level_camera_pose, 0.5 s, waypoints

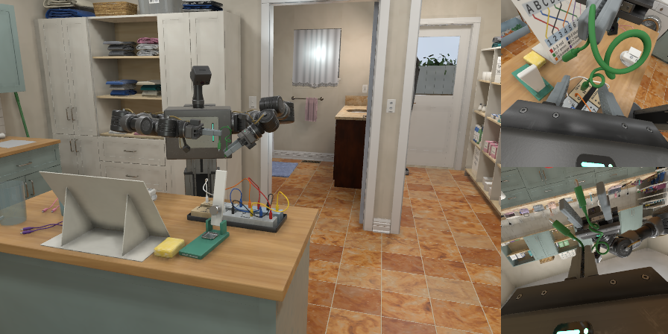R -127 266 1565, 99 8 -11, 12 -1 99, 3. L -94 345 1575, -80 58 -15, -15 6 99, 54. Base. Camera 631, 0 25 97, 100 0 0
R468566641599508489512499599003 L476586644420558485485506599054 B500500500

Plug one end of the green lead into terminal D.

R468566641599508489512499599004 L476586644420558485485506599000
